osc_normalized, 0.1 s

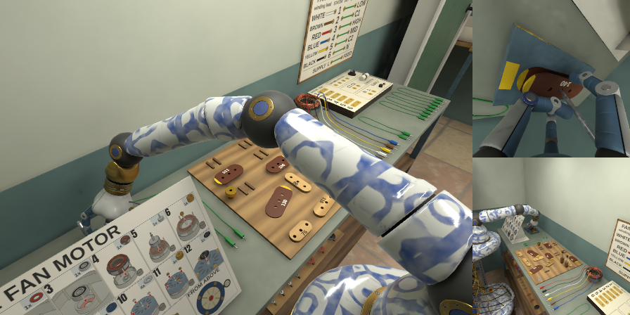R 685 140 45, 9 48 -87, 18 85 49, 55, tips 0 24 110, 36 20 147, -36 21 147. Base. Camera 211 252 632, 43 -62 -65, -82 -58 0

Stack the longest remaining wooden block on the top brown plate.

[-0.011, -0.024, 0.116, 0.000, 0.000, 0.000, 0.14, 0.000, -0.043, 0.009, 0.034, 0.014, 0.000, -0.028, 0.020, 0.001, 0.000, 0.000, 0.000]
